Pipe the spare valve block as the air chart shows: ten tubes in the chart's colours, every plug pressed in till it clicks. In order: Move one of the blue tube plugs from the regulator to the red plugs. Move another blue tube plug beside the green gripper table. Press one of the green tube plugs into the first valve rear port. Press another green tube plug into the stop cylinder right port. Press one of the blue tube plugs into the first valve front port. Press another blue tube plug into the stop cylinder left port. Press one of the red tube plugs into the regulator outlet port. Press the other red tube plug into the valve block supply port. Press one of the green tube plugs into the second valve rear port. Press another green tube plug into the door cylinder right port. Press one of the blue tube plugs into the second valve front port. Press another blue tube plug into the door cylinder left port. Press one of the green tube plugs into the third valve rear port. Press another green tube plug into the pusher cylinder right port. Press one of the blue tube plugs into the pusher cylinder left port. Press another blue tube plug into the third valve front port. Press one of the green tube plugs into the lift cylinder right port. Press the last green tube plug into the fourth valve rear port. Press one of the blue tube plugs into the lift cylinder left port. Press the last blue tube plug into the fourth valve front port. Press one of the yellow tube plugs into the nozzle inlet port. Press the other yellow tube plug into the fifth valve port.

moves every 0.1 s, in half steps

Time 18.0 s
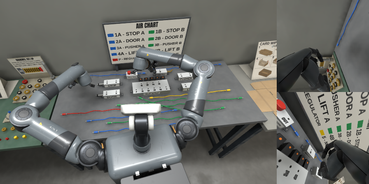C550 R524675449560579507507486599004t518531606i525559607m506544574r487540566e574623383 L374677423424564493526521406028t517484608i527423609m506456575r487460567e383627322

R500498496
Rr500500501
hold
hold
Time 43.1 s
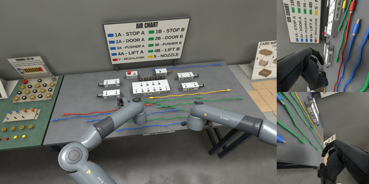C550 R600691355566575492535479591010t517528608i526565609m506544575r487540566e622618287 L463690379425564516497521402010t517473608i526435609m506457575r487460567e440632287

hold
R500500498
hold
hold
hold
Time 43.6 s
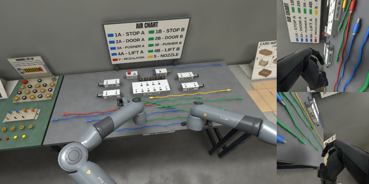C550 R600691355566575492535479591010t517528608i526565609m506544575r487540566e622618287 L462690379425564516497521402010t517473608i526435609m506457575r487460567e440632287

R498502506500498498500 L496502496500498500500 B500500500
R493506512500494496500 L489506487500494500500
R486512523498490494500 L476512476500490500500
R481516537499486492500 L464516465502486500500
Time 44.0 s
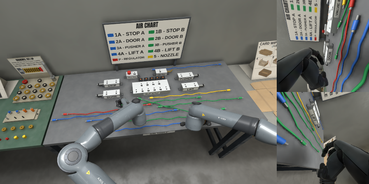C550 R599692358568573494531478593010t517528608i526565609m506544575r487540566e620619289 L460691376424564513502521402010t517473608i526435609m506457575r487460567e439632285

R477520546499480490500 L455520457502480500500
R474522552499476488500 L449522450502476500500
R476522548499478488500 L453522452500478500500
R479518541499482490500 L461520461500482500500
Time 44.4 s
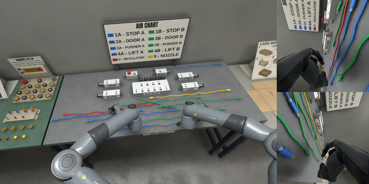C550 R594696369574567504515478596010t517528608i526565609m506544575r487540566e613624293 L450696366423564502516523404010t517473608i526435609m506457575r487460567e435634280

R486510527500488494500 L474512474500488500500
R493506514500492496500 L487506485500494500500
R498504506 L495502492
R500502504 L496500496500498500500
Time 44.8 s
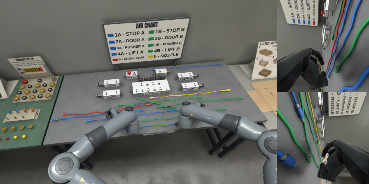C550 R591698373577564508508478597010t517528608i526565609m506544575r487540566e611626294 L446697362424565498522523405010t517473608i526435609m506457575r487460567e433635278

R500500502500498500500 L498500498
hold
hold
hold
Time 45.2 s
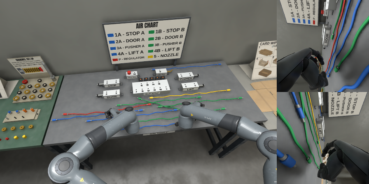C550 R591698373576564509507478597010t517528608i526565609m506544575r487540566e611626294 L446697361424565498522523405010t517473608i526435609m506457575r487460567e433635278

R502512502502498500500 L502512500496502500500
R504526504502496500500 L502526498494504500500
R506540504500496500500 L502540498494504500500
R504546502500496500500 L502544500496504500500
